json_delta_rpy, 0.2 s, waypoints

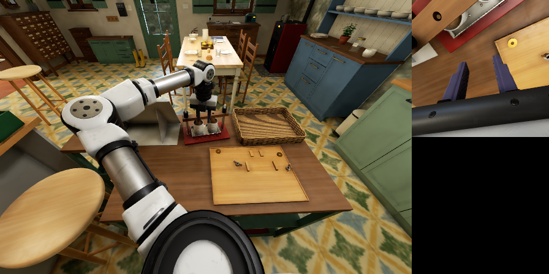R 760 -15 189, 0 1 -100, -21 -98 -1, 38. Base. Camera 250 -4 610, 68 -3 -73, -4 -100 0

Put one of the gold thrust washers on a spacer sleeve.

{"arm": {"position": {"x": -27.6, "y": -35.7, "z": -50.0}, "rotation": {"roll": -0.5, "pitch": 0.0, "yaw": 5.0}}, "base": {"forward": -0.1, "left": 0.0, "turn_left": 0.0}}
